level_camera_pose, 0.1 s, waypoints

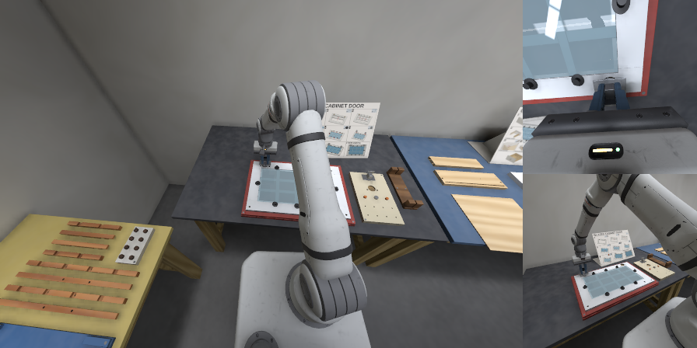R 20 675 635, 0 100 -1, -100 0 9, 17. Base. Camera 738, 0 78 63, 100 0 0
R505669409500600499400500509017 B500500500

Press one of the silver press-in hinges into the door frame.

R505671409500600500400500509000
